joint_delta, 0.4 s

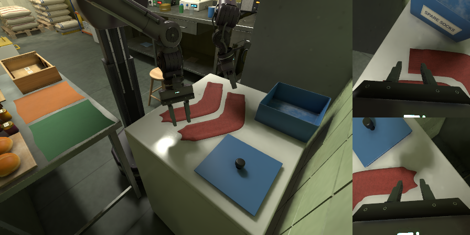R joints 95 1 -127 80 -56 -14 12, 560 -12 62, 41 -9 -91, -33 -94 -5, 41. L joints 79 60 -104 104 -60 -35 -12, 505 330 63, 36 22 -91, 62 -79 5, 46. Torso joints 819. Base. Camera 921 -270 478, -62 41 -67, 57 82 -4

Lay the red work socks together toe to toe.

R433497508424521477440495 L477469468437576504454491 T499 B500500500
